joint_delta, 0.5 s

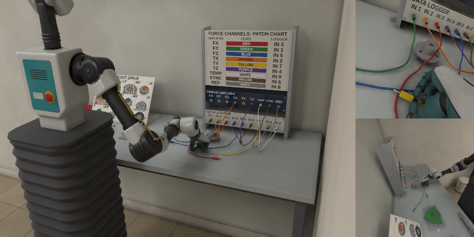R joints -13 37 101 27 -47 37, 411 -406 -4, 10 24 -97, 93 -38 0, 2, tips 18 34 106, 19 58 108, 6 43 74, -10 40 66, -21 39 59. Torso joints 439. Base. Camera -928 -956 736, 84 40 -36, 42 -91 -5

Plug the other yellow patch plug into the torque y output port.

R500499499501499499500t500497500i501492499m500500500r500500500l501500500 B500500500
